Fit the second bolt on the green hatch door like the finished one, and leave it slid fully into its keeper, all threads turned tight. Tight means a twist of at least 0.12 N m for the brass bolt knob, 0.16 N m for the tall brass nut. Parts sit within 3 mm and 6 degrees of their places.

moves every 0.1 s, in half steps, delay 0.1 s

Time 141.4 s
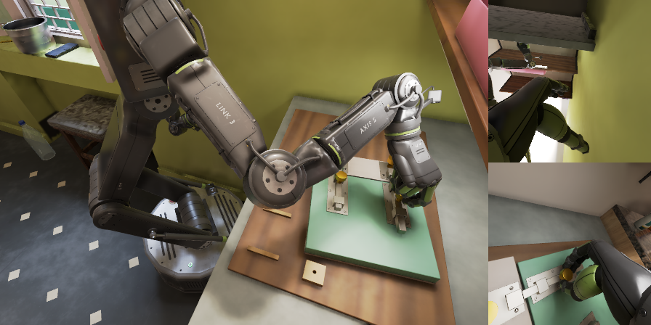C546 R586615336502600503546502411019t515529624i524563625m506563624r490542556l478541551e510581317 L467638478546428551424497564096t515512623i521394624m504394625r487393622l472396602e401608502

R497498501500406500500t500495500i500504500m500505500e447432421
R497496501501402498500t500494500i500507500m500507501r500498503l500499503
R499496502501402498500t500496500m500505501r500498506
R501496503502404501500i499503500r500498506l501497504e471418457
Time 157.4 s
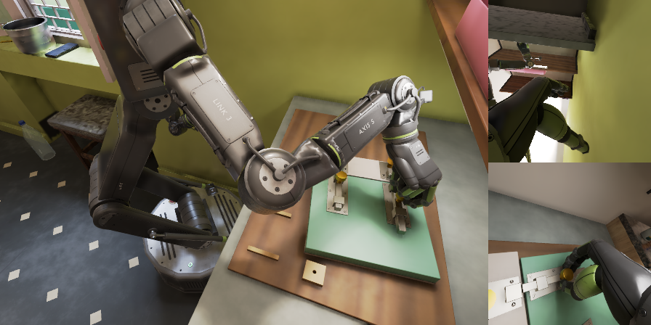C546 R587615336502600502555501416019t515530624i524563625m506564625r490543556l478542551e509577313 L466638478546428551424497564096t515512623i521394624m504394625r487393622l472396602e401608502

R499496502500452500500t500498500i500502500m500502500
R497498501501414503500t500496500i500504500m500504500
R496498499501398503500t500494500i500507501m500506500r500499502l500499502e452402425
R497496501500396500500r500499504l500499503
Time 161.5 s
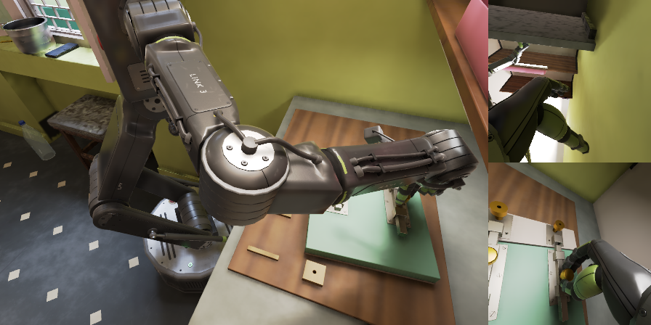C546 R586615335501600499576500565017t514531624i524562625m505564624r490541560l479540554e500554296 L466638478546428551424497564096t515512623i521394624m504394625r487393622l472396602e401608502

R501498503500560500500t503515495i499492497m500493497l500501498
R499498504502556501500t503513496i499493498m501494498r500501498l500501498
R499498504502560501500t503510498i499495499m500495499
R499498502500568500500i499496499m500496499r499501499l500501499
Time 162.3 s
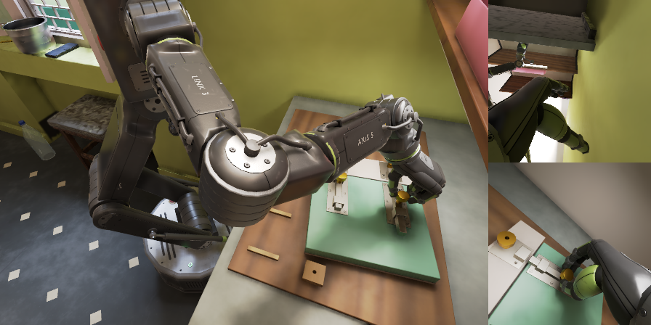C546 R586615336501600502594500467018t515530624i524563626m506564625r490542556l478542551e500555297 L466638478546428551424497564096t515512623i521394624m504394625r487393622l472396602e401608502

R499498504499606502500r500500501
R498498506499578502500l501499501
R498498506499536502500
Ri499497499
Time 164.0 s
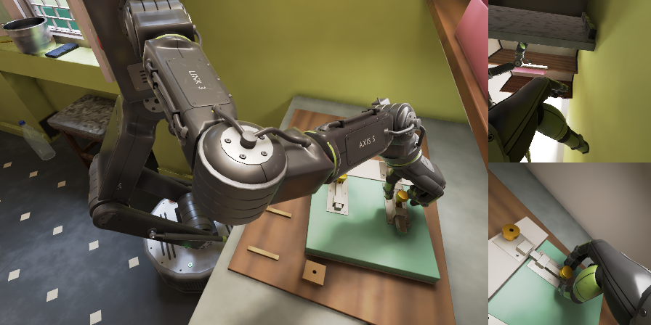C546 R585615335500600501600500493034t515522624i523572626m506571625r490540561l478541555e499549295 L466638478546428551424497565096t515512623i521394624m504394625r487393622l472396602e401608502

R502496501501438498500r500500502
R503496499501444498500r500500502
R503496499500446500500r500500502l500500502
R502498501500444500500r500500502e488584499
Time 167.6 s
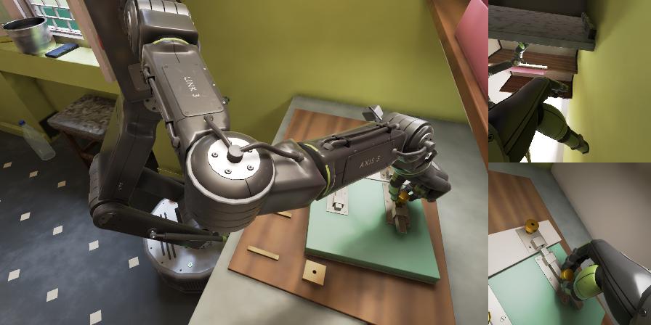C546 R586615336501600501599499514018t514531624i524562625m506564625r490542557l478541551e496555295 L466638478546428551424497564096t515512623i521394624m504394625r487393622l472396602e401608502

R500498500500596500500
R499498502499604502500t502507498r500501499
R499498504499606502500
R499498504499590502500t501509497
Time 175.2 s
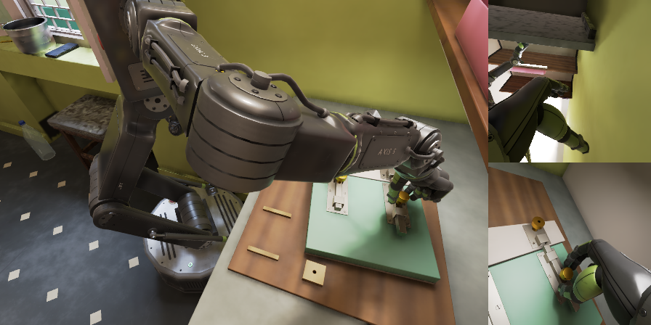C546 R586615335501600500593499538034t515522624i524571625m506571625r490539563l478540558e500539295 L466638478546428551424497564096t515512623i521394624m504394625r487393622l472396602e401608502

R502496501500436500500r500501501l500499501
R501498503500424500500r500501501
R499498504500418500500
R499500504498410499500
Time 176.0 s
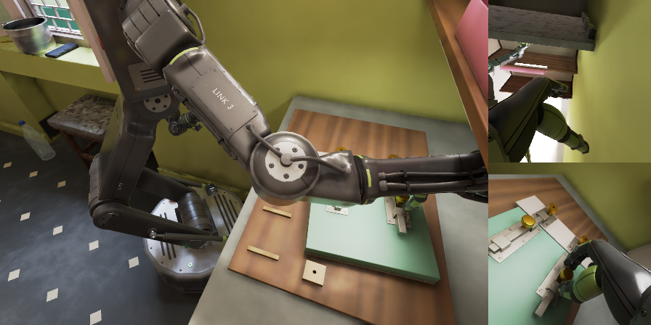C546 R586616334502600500500500600034t515522624i524571625m506571625r490540566l478539560e516568313 L466638478546428551424497564096t515512623i521394624m504394625r487393622l472396602e401608502

R497496501499474502500
hold
R495498497498500499500
hold
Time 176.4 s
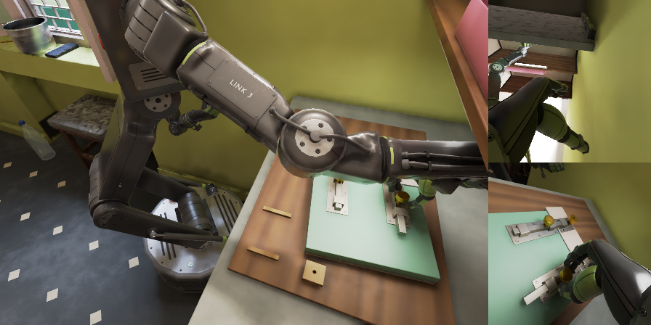C546 R586616335502600500470501595034t515522624i524571625m506571625r490540566l478539560e524566321 L467638479546428551424497564096t515512623i521394624m504394625r487393622l472396602e401608502

hold
R500498500500502500500t500503500i500497500m500497500
R500498500500506500500t500505500i500495500m500495500
R500498500498506499500
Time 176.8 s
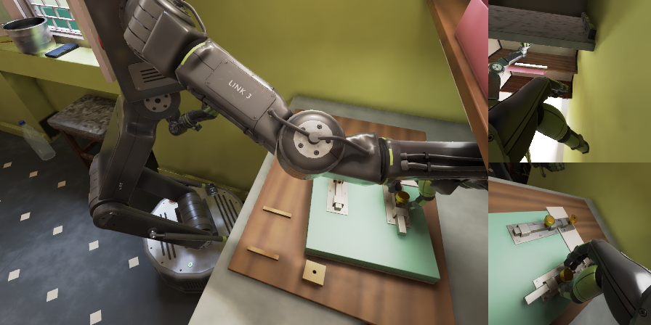C546 R586616335502600500470501596033t515523624i524571625m506570625r490540566l478539560e524566320 L467638478546428551424497564096t515512623i521394624m504394625r487393622l472396602e401608502

R498496499498506499500t500504500i500495500m500495500
R497496501500506500500t500504500i500496500
R497498501500512500500t500503499i500498499m500498499
R499500502500546500500t501513496i499495498m500495497r500500498l501501498
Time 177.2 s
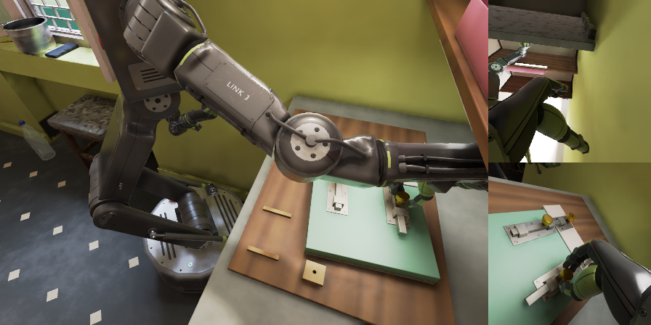C546 R586616334502600499475501597022t515528624i524565625m506565625r490540566l478539560e522566319 L467638478546428551424497564096t515512623i521394624m504394625r487393622l472396602e401608502

R498500499500582500500t502518494i499492497m500492496r500500497
R496498499500596500500t503522492i498490497m500491496l501501497
R497496501500598500500t503525490i498487496m499488495r500500497
R498496503501590498500r500500497l500500498e434448437
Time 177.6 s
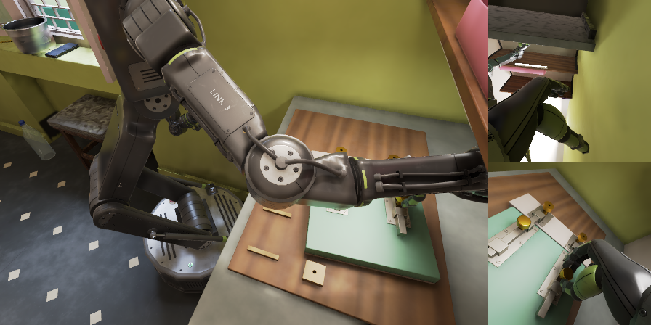C546 R586616334501600499526501596018t515531623i524564625m506564624r490540563l479540557e509567307 L467638478546428551424497564096t515512623i521394624m504394625r487393622l472396602e401608502

R499496504501580498500t504524491i498486496m499487495r500500497l500500498
R499496504500578500500t504522492i498487496m500488496r500500497l500500498
R499496504500572500500t504521492i498488496m500490496l500501498e486424478
R499498509501566498500t503519494i499490497m500492497r500501497l500501498e488468489
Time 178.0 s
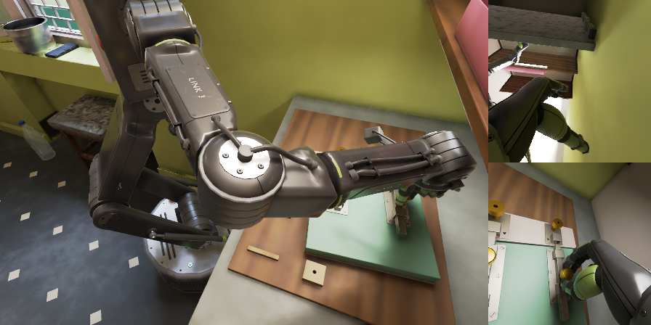C546 R586615334500600500579500562017t515531623i524564625m505563624r491540560l479540555e498553296 L466638478546428551424497564096t515512623i521394624m504394625r487393622l472396602e401608502

R499498509501564498500t503516495i499491497m500493497l500501498e483522496
R499498504500568500500t503514496i499492498l500501498e489544502
R499498502499574502500t503513496i499493498m501494498r499501499
R500498500499582502500t503512496i499494498m501495498
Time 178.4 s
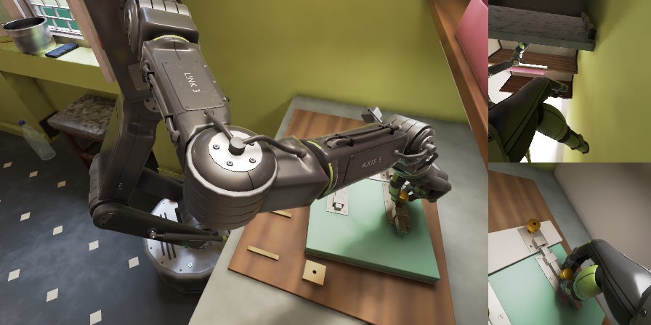C546 R586615336501600501598499518018t514531624i524564625m505563624r491541557l478541552e496553295 L466638478546428551424497564096t515512623i521394624m504394625r487393622l472396602e401608502

R500498500498592499500t503512497r499501499
R500498500498602499500t502511497r500502499
R502498501499606502500t502513496i498492498m499494498
R501498503499602502500
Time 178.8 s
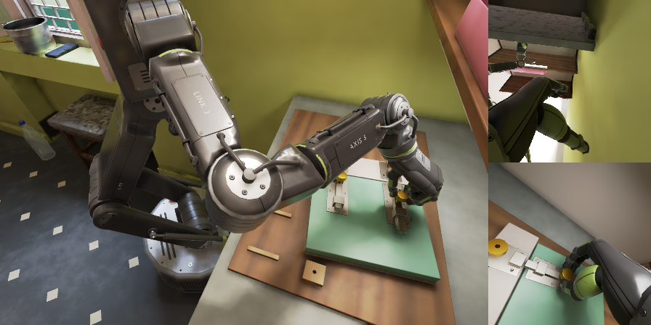C546 R586615335502600502587500452018t515531624i524564625m507563625r490542556l478542551e500569302 L466638478546428551424497564096t515512623i521394624m504394625r487393622l472396602e401608502

R499496504497568501500t502515496i498491498m500492498
hold
hold
Rt502513496i499493498m500494497
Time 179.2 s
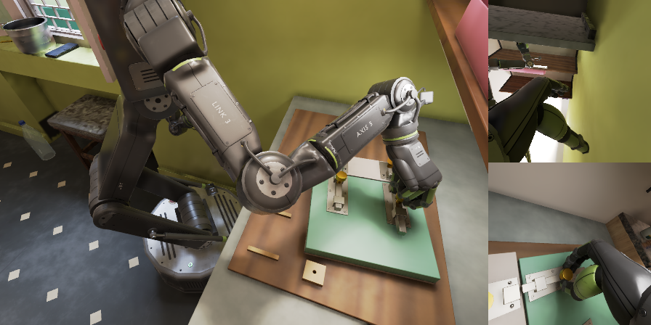C546 R586615335502600502554501416018t515530624i523563625m506563625r490543556l478542551e508579313 L467638478546428551424497564096t515512623i521394624m504394625r487393622l472396602e401608502

Rt502510497i499495498m499496498
Rt500504499i500498499m500498499
R501498503500492500500t500499500i500501500m500501500
R499498502500456500500t500497500i500503500m501503500
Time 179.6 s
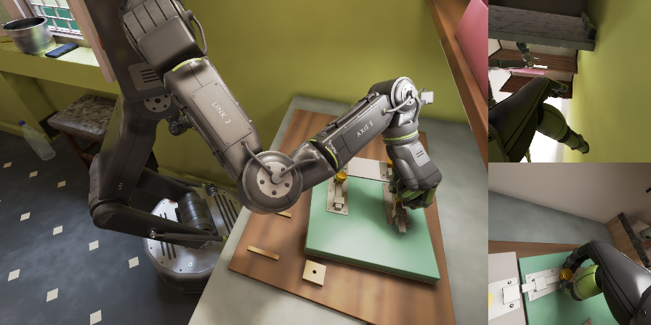C546 R586616335502600502554501416019t515529624i524564625m506563625r490543556l478542551e509579314 L466638478546428551424497564096t515512623i521394624m504394625r487393622l472396602e401608502

R497498501500416500500t500495500i500505500m500505500
R497498501502396501500t500493500i500507500m500508500r500499502l500500502
R497496501502392501500t500496500i500504500m500506500r500498506l500498505
R499496502500404500500i500502500m500503500r500498504l500499503
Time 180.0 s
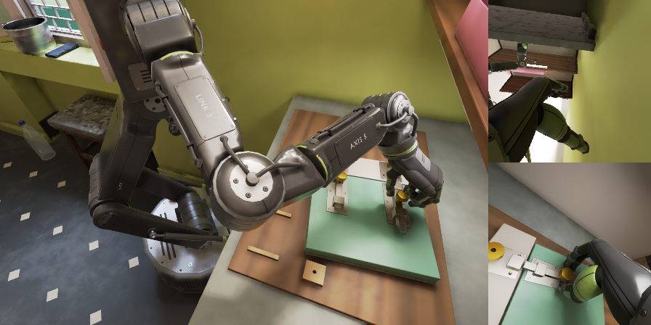C546 R586615335500600502593500465032t515523624i524570625m506570625r490542557l478542552e500569302 L466638478546428551424497565096t515512623i521394624m504394625r487393622l472396602e401608502

R501496506501416498500r500497504l501498505
R502496504503422499500r500498504
R502496501500428500500
R503498499500434500500l500500502
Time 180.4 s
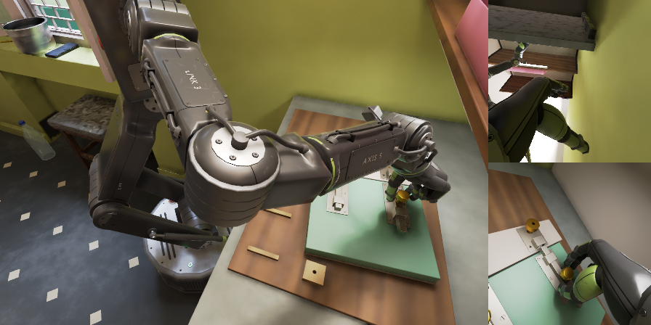C546 R586615336500600500596500527034t515523624i524571625m507572625r490539563l479539558e497551295 L466638478546428551424497564096t515512623i521394624m504394625r487393622l472396602e401608502

R501498498501436498500r500501502
R500498500501432498500
R500498500500424500500
R501498503500418500500
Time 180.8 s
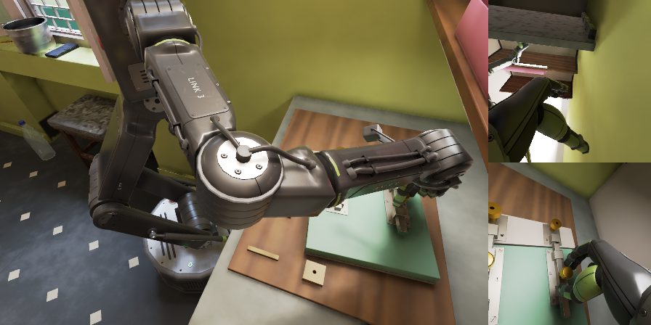C546 R586615334501600500571499570034t515523624i524571625m507572625r490540565l478539559e498556296 L466638478546428551424497564096t515512623i521394624m504394625r487393622l472396602e401608502

R501500503500410500500
R501500503498404499500
R499496504498400499500
R499496504497400501500
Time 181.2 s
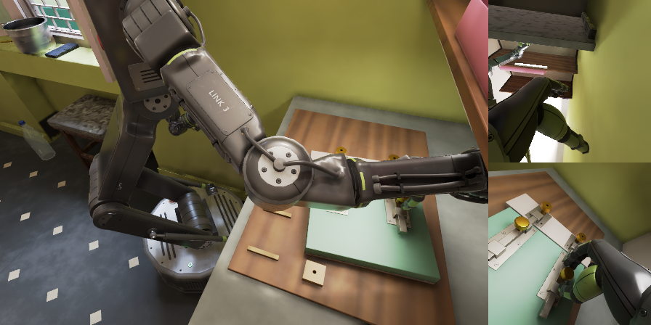C546 R587616335502600500510500600034t515523624i524571625m507572625r490540566l478539559e511568308 L466638478546428551424497564096t515512623i521394624m504394625r487393622l472396602e401608502

R499494502497432501500
hold
R497498498497496501500
R497498498500500500500
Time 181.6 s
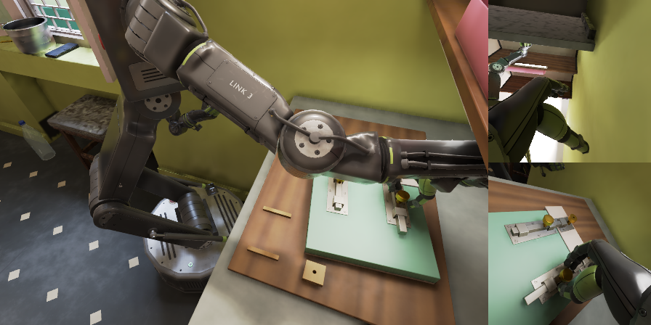C546 R587616335502600499470501595034t515523624i524571625m507572625r490540566l478539559e524566321 L467638479546428551424497564096t515512623i521394624m504394625r487393622l472396602e401608502

hold
Rt500503500i500497500m500497500
R499498502500502500500t500504500i500496500m500496500
R499498502500504500500t500504500i500496500m500496500
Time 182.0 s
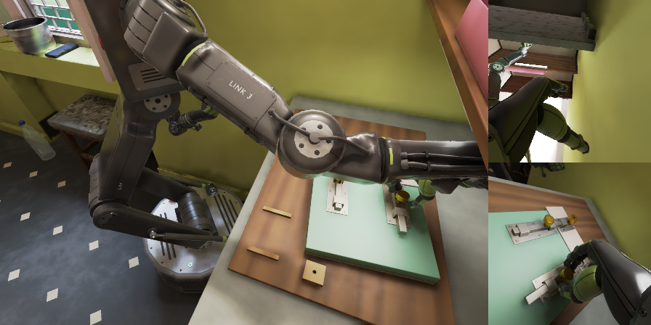C546 R587616335502600500470501595031t515524624i524570625m507570625r490540566l478539559e524566321 L467638478546428551424497564096t515512623i521394624m504394625r487393622l472396602e401608502

R499498502500506500500t500503500i500496500m500496500
R497496501500506500500t500503500i500496500m500496500
R499496502500506500500t500503500m500496500
R500498500498508499500t500501500i500499500m500499500
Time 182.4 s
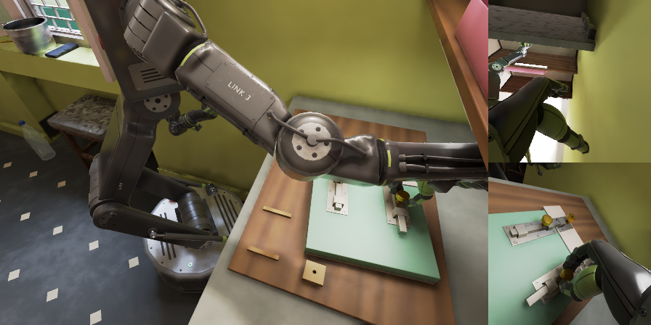C546 R587616335502600500474501597022t515528624i524565625m507566625r490540566l478539559e523566320 L467638478546428551424497564096t515512623i521394624m504394625r487393622l472396602e401608502

R498500499498538499500t500509498i499496499m500496498r500500499l501500499
R498500499500576500500t501516495i499492498m499492497r500500497l501500497
R497498498500594500500t502519494i499491497m499491496
R498496499500598500500t502518494i498490497m499490496r500500497l501500497
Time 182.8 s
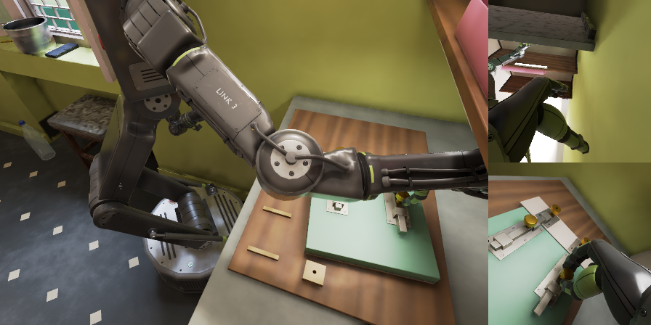C546 R587616335501600499513501599018t515531623i524564625m506565625r490540564l479539558e515569313 L467638478546428551424497564096t515512623i521394624m504394625r487393622l472396602e401608502

R499496502501594498500t502519493i498488496m500488495r500500497l500500498
R499496504501586498500t503519494i498489497m500489496l500500498
R501496503499578497500t502517495m500490497r500500497l500500498
R499496504500574500500t502516495i499491497m500491497l500501498
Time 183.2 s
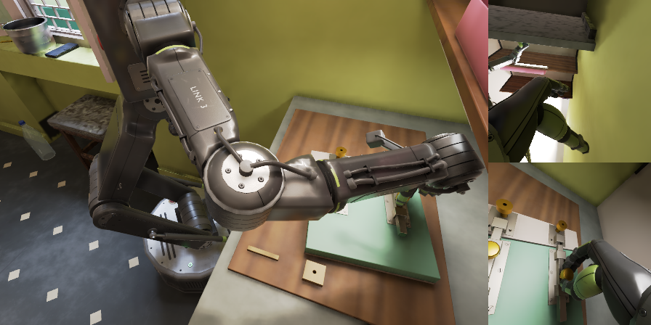C546 R586615334501600499572500569018t515531624i524563625m506564625r490540560l479540555e500562299 L466638478546428551424497564096t515512623i521394624m504394625r487393622l472396602e401608502

R497498508502570501500t502515496i499492498m500493498r500501497l500501498e484476487
R500498507501570498500t502512496i499494498m500494497l500501498e485516497
R499498504500574500500t503510497i499496499m499495498l500501498
R499498502500580500500t503508498r499501499
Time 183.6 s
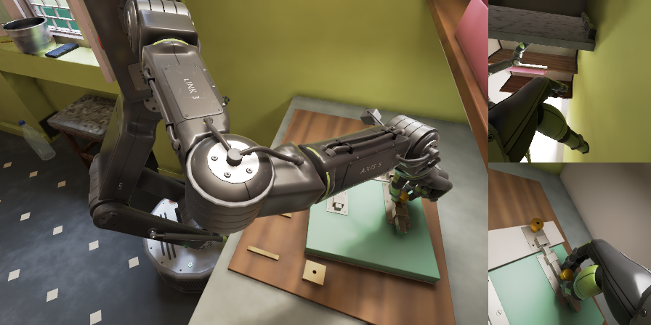C546 R586615336501600501597499523018t514530624i524563625m507564625r491541557l478541552e496556295 L466638478546428551424497564096t515512623i521394624m504394625r487393622l472396602e401608502

R500498500500586500500m500495499l500501499
R500498500500596500500r499501499
R501498503500604500500r500502499
R501498503500608500500t501508498m500496498
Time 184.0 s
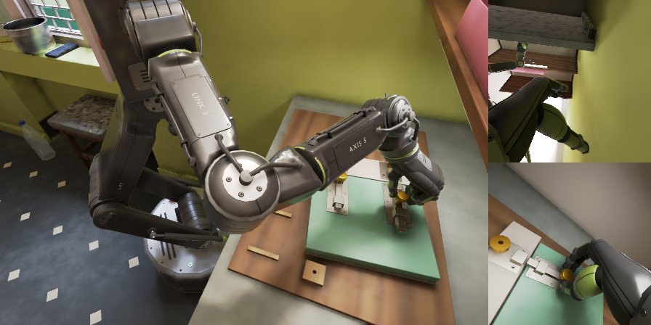C546 R586615335501600502591500458019t515530624i524563625m506564625r490542556l478542551e498567300 L466638478546428551424497564096t515512623i521394624m504394625r487393622l472396602e401608502

R499496504499598502500t501507498
R499496504499558502500i499497499m500497499
R499496504499520502500
Rt502508498
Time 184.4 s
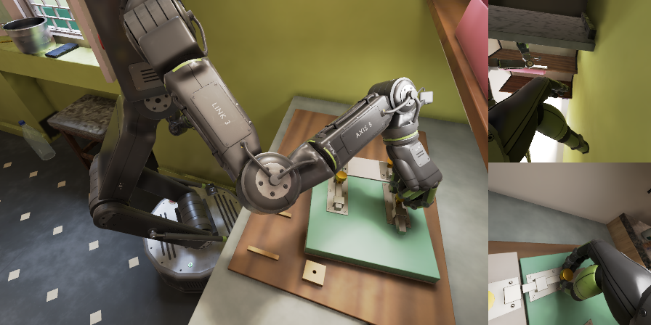C546 R587616335502600502554501416019t515529624i524563625m507564625r490543556l478542551e508580314 L467638478546428551424497564096t515512623i521394624m504394625r487393622l472396602e401608502

Rt502509498i499495499m500496498
Rt502507499i499497499m500497499
R499498502500498500500t500502500i500499500m500499500
R499498502500486500500t500499500i500501500m500501500
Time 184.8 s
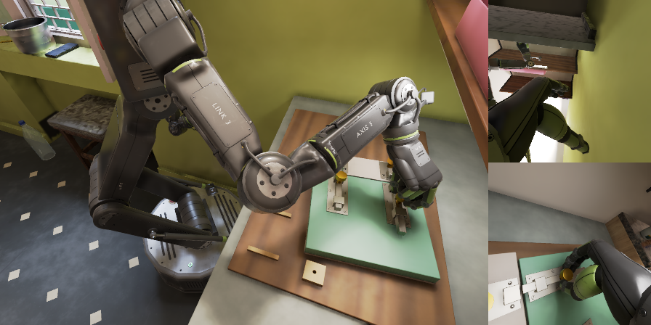C546 R587616335502600502554501416019t515529624i524563625m507564625r490543556l478542551e509580314 L466638478546428551424497564096t515512623i521394624m504394625r487393622l472396602e401608502

R499498502500452500500t500497500i500504500m500504500
R497498501500418500500t500495500i500507500m500506500
R496498499500404500500t500493500i500507500m500506500r500499502l500500503
R497496501502400501500t500496500i500504500r500498506l501498505
